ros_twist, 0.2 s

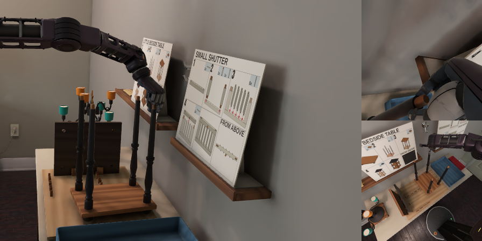R 688 -150 415, 0 0 -100, 70 -71 0, 7, tips 11 26 105, 13 53 105, 6 38 53, -8 34 48, -18 34 44. Base. Camera 271 -1473 707, 36 91 -23, 93 -35 9

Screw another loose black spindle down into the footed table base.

twist: {linear: {x: 0.003, y: -0.002, z: -0.001}, angular: {x: 0.00, y: 0.02, z: 0.94}}
gripper: {position: 0.010}
thumb: {thumb_x: -0.005, thumb_y: -0.032, thumb_z: 0.005}
index: {index_x: -0.005, index_y: 0.032, index_z: 0.003}
middle: {middle_x: 0.000, middle_y: -0.004, middle_z: 0.006}
ring: {ring_x: 0.000, ring_y: -0.005, ring_z: 0.000}
little: {little_x: -0.001, little_y: -0.005, little_z: 0.005}
cmd_vel: {linear: {x: 0.000, y: 0.000}, angular: {z: 0.00}}
